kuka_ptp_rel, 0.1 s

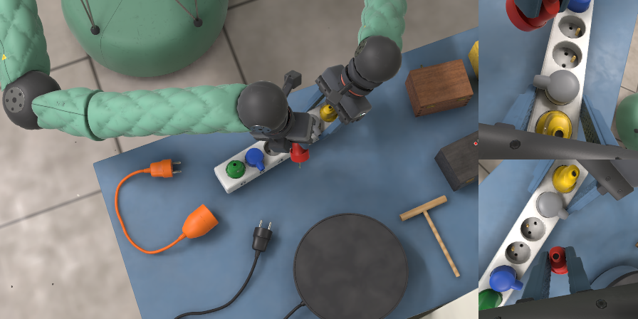R joints 75 13 -60 81 -109 95 -86, 890 118 905, 13 28 -95, 53 79 30, 20. L joints 50 35 -33 96 -97 91 -39, 847 183 834, 9 -61 -79, -99 -14 0, 55. Torso joints 498. Camera 1304 -104 2395, -28 7 -96, 39 92 -5

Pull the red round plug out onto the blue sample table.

R: PTP_REL {A1 0.14, A2 0.03, A3 -0.86, A4 0.25, A5 -1.72, A6 -0.54, A7 -3.38}
R: GRIP(0.0)
L: GRIP(44.7)
